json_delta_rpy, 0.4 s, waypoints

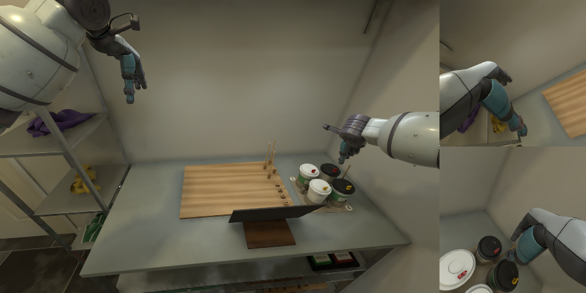R 687 -662 232, 5 -9 -99, 44 -89 10, 15, tips 21 33 153, 23 83 155, 9 54 88. L 742 196 561, 0 0 -100, -100 0 0, 119, tips 22 14 152, 30 -130 154, 6 -130 154. Base. Camera 138 -11 747, 81 -10 -58, -12 -99 0

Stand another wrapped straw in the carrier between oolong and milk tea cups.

{"right": {"position": {"x": 54.1, "y": 131.7, "z": 6.5}, "rotation": {"roll": 0.1, "pitch": 0.4, "yaw": 25.7}, "grip": 0.14, "thumb": {"thumb_x": 0.1, "thumb_y": -1.1, "thumb_z": 0.0}, "index": {"index_x": -0.3, "index_y": 0.6, "index_z": 0.0}, "middle": {"middle_x": 0.0, "middle_y": 0.0, "middle_z": 4.9}}, "left": {"position": {"x": 1.0, "y": 0.3, "z": 0.0}}, "base": {"forward": 0.2, "left": 0.0, "turn_left": 0.0}}
